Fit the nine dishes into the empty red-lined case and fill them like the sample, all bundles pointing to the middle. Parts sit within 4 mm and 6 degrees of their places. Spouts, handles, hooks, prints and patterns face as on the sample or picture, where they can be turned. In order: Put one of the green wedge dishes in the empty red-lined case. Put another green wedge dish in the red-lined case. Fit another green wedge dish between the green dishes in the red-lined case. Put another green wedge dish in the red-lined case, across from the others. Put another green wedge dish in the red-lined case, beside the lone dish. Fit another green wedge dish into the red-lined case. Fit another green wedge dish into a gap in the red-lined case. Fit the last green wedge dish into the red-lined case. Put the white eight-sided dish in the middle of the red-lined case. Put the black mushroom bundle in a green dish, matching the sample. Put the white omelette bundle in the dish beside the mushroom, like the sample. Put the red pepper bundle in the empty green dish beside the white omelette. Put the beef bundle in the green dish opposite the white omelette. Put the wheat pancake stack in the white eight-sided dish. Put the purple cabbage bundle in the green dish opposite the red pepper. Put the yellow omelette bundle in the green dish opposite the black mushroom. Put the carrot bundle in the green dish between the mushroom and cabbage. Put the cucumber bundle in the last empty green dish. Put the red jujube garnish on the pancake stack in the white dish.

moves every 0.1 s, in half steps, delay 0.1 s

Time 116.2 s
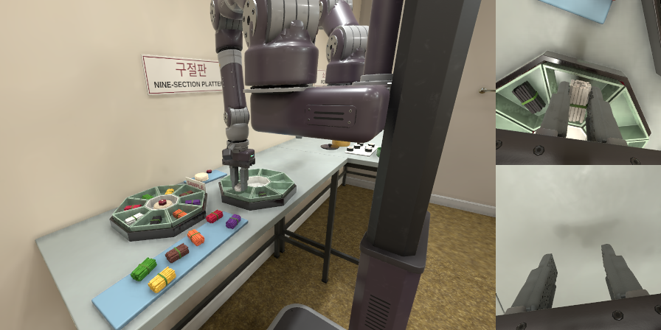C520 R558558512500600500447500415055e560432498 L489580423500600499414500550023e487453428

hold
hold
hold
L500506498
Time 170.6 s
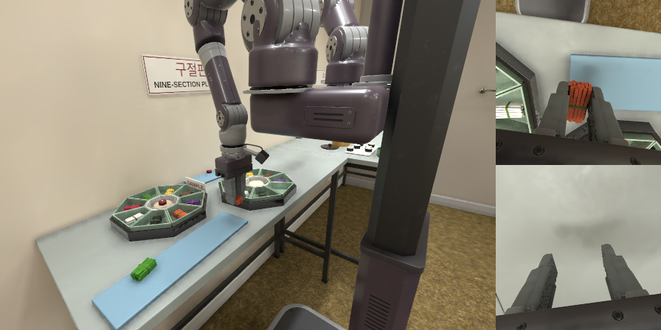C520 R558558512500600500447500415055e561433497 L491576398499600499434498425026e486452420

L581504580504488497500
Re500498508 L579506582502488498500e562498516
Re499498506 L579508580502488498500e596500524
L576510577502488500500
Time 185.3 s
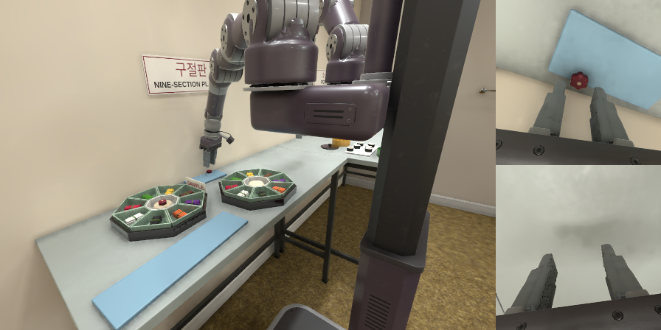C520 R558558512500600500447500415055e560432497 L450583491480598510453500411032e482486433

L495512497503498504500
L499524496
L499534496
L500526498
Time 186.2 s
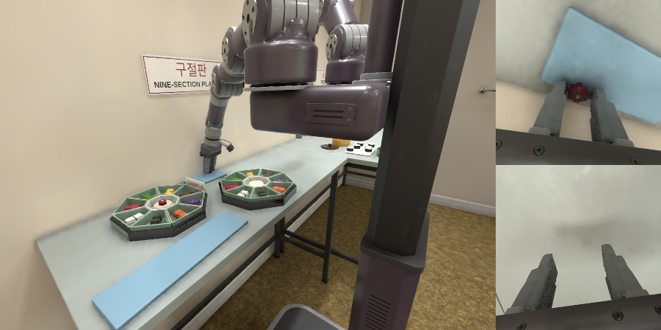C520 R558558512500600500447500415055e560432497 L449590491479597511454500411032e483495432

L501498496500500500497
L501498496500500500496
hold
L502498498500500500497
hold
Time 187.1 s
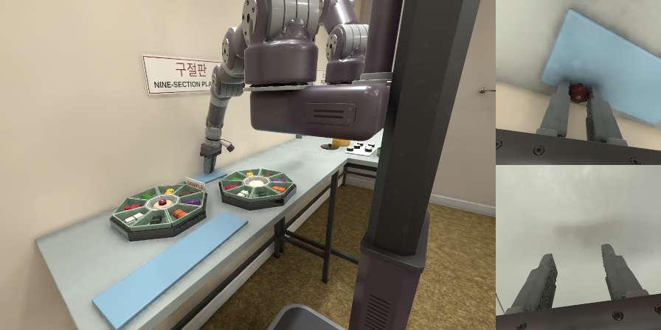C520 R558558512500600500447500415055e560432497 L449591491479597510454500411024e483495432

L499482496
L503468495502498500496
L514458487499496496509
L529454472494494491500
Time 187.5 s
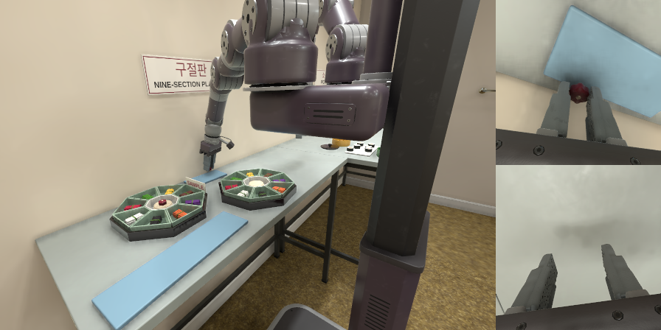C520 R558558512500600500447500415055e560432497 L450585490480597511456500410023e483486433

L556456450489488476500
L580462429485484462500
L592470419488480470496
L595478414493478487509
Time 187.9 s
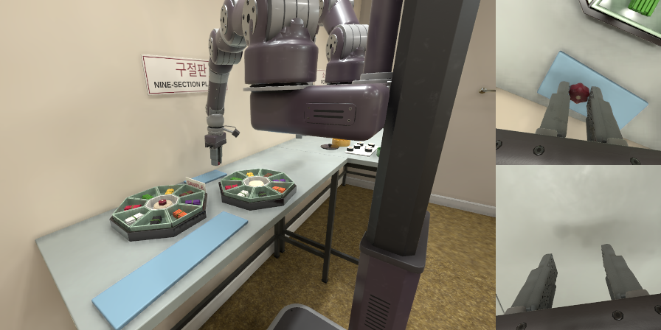C520 R558558512500600500447500415055e560433497 L466577477498600502466501406023e484467433

L597490412497476494500
L597502414498476498500
L595508414498478498500
L592510417498478498500
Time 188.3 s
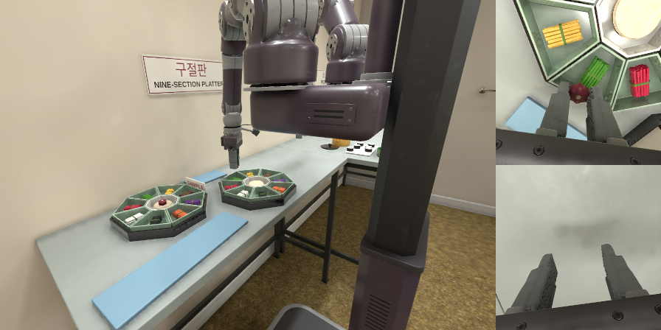C520 R558558512500600500447500415055e560433497 L487577459499600501483501401024e494455431

L578512428500480498500
L562512443500484498500
L543508461498490498500
L526504475498494498500
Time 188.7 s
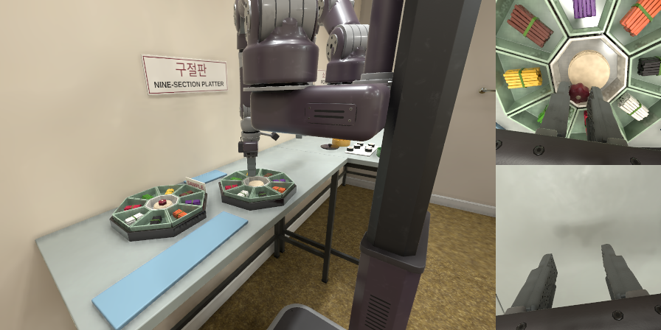C520 R558558512500600500447500415055e560433497 L501579447500600500495500400024e503454431

L512502488
hold
hold
hold
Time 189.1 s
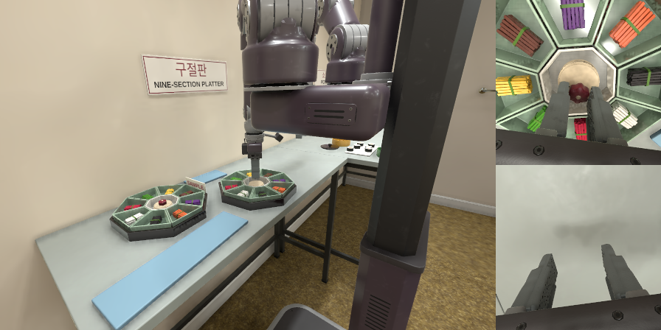C520 R558558512500600500447500415055e560433497 L502579446500600500496500400024e504454431

L500512498
L497524496
L497524496
L500516498
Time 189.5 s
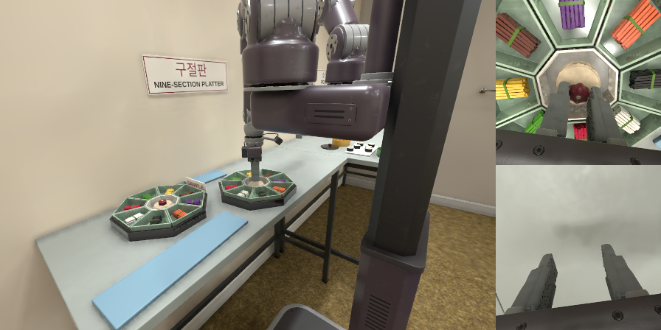C520 R558558512500600500447500415055e560433497 L502584446500600499496499400024e503458432

L502508498
L500504498
L500502498502500500496
L500500498502500500509
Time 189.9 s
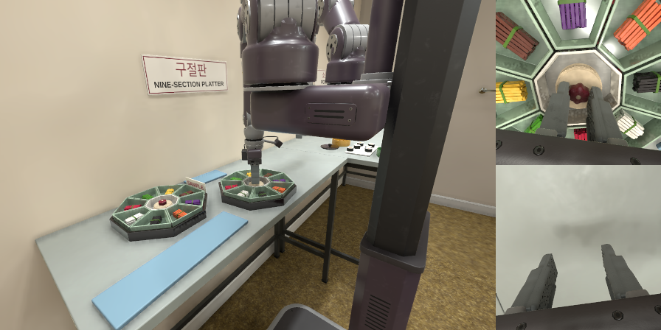C520 R558558512500600500447500415055e560433497 L502585446500600500496500400024e503459432

hold
L500498498500500500497
L502498498500500500509
hold
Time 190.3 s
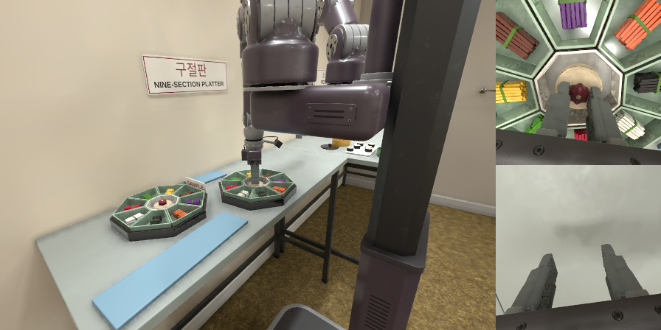C520 R558558512500600500447500415055e560433497 L502585446500600500496500400023e503459432

L499500496500500500497
L499500496500500500496
L500500498500500500509
hold
L502498498500500500534
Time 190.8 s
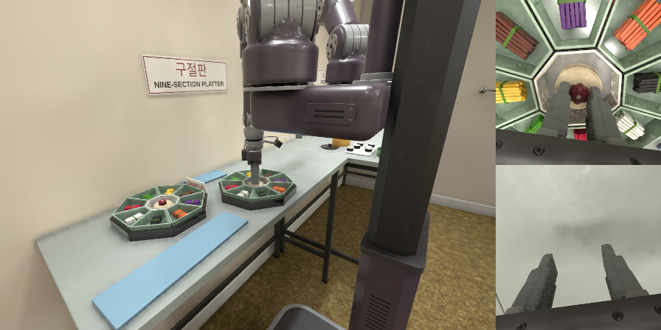C520 R558558512500600500447500415055e560433497 L502585446500600500496500400023e503459432

hold
hold
hold
L500496498
L500480498
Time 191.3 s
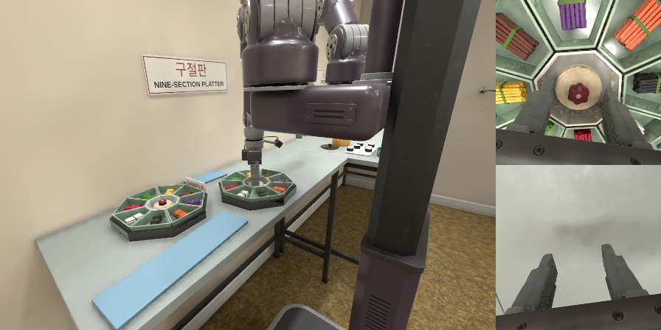C520 R558558512500600500447500415055e560433497 L502585446500600500496500400057e503459432

L501460496
L509448494
L515444493
L519440492
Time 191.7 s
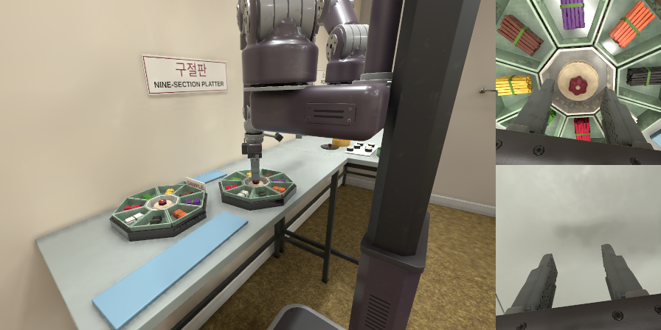C520 R558558512500600500447500415055e560433497 L503576445500600500496500400057e505449429

L523438491
L523438491
L523438491
L523440491500500500500
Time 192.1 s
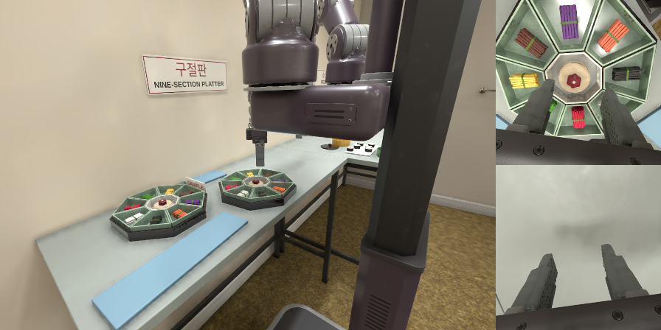C520 R558558512500600500447500415055e560433497 L508563444500600500496500400057e509436424

L523444491
L523452493
L523460491
L521466492
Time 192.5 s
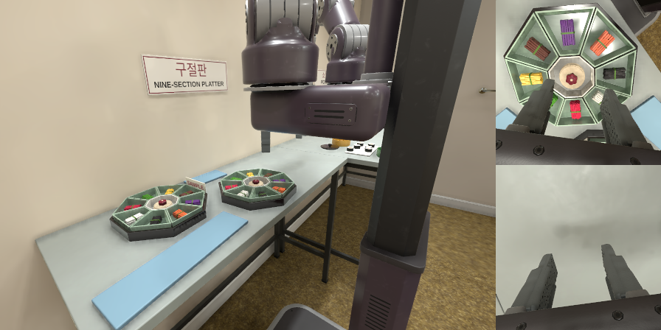C520 R558558512500600500447500415055e560433497 L513551443500600500496500400057e513427418

L517476493
L511486496
L507494497
hold
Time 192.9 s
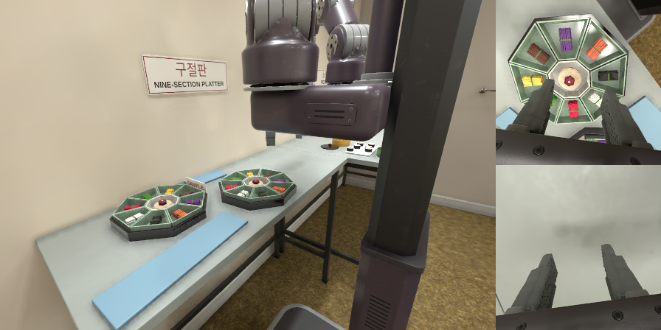C520 R558558512500600500447500415055e560433497 L516547442500600500496500400057e515425416

hold
hold
hold
hold
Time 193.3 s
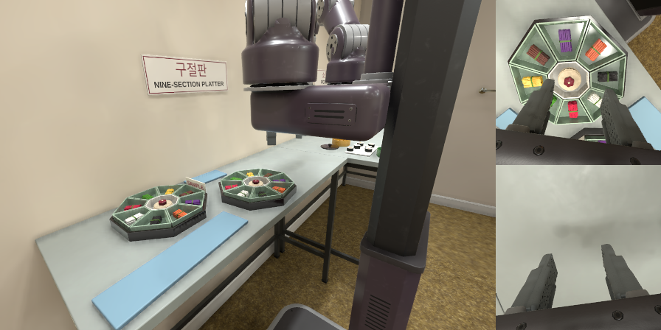C520 R558558512500600500447500415055e560433497 L516547442500600500496500400057e515425416

hold
hold
hold
hold
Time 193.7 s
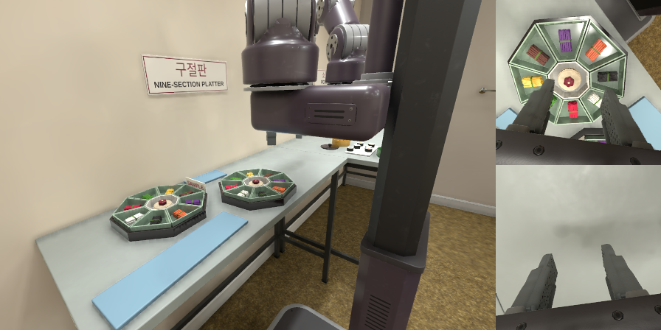C520 R558558512500600500447500415055e560433497 L516547442500600500496500400057e515425416

done
